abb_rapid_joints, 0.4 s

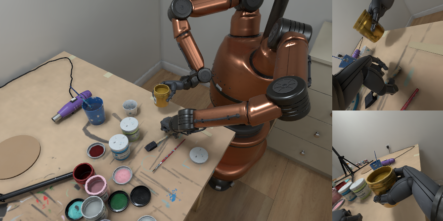R joints -2 89 22 111 3 -96 39, 485 114 89, 66 71 -24, 73 -68 0, 57, tips 13 4 104, 18 73 105, 3 75 105, -11 76 102. L joints 63 70 51 95 -54 33 -59, 471 256 12, 0 0 -100, -46 89 0, 17, tips 14 -19 91, 14 -59 92, 5 -36 62, -9 -34 56. Torso joints 148. Camera 599 828 784, -13 -67 -74, -98 19 0
T_ROB_R: MoveAbsJ [-1.7,88.8,22.2,111.2,2.8,-96.3,39.1], vmax, fine, tool0;
T_ROB_R: g_MoveTo 57.2;
T_ROB_R: Set_thumb [12.9,4.3,104.3];
T_ROB_R: Set_index [17.5,73.0,105.1];
T_ROB_R: Set_middle [3.0,75.3,105.2];
T_ROB_R: Set_ring [-10.7,75.6,102.1];
T_ROB_L: MoveAbsJ [63.4,69.9,51.0,95.4,-53.7,33.0,-59.4], vmax, fine, tool0;
T_ROB_L: g_MoveTo 16.6;
T_ROB_L: Set_thumb [13.7,-18.8,90.9];
T_ROB_L: Set_index [14.2,-59.5,91.8];
T_ROB_L: Set_middle [5.2,-36.5,62.3];
T_ROB_L: Set_ring [-8.5,-33.7,55.7];
Set_torso [148.1];

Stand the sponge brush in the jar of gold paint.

T_ROB_R: MoveAbsJ [-1.7,88.7,22.2,111.3,2.8,-96.3,39.1], vmax, fine, tool0;
T_ROB_R: g_MoveTo 42.3;
T_ROB_R: Set_thumb [15.0,44.3,95.3];
T_ROB_R: Set_index [16.8,52.2,103.4];
T_ROB_R: Set_middle [3.4,63.3,104.0];
T_ROB_R: Set_ring [-10.1,68.9,102.0];
T_ROB_L: MoveAbsJ [63.2,71.2,50.3,94.3,-54.1,32.5,-60.2], vmax, fine, tool0;
T_ROB_L: g_MoveTo 16.7;
T_ROB_L: Set_thumb [13.3,-18.8,90.4];
T_ROB_L: Set_index [14.2,-59.7,91.8];
T_ROB_L: Set_middle [5.2,-36.5,61.9];
T_ROB_L: Set_ring [-8.6,-33.7,55.8];
